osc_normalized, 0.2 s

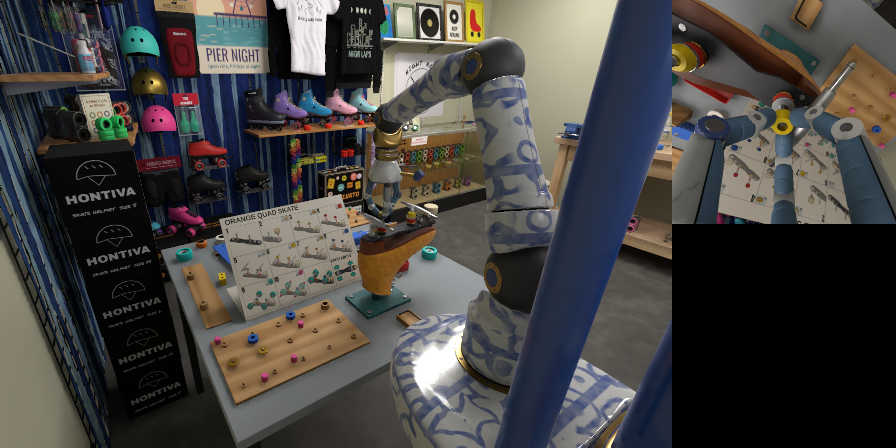R 521 -100 1059, 0 0 -100, -1 100 0, 16, tips 0 -17 146, 13 7 146, -15 8 146. Base. Camera -185 500 1424, 77 -49 -40, -53 -85 0

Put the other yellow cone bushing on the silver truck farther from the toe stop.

[-0.001, 0.000, -0.063, 0.000, 0.000, 0.000, 0.98, 0.000, 0.000, 0.000, 0.000, 0.000, 0.000, 0.000, 0.000, 0.000, 0.000, 0.000, 0.000]
